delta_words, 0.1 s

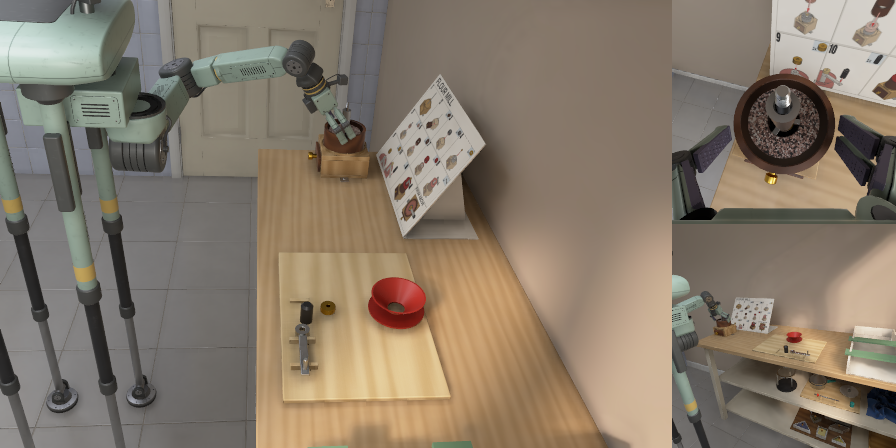R 72 739 1539, 49 85 20, 36 1 -93, 120. Base. Camera 1710, 5 57 82, 100 -8 0

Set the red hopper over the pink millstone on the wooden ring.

R left 25 up 30 near 27 tipaway 0 B500500500
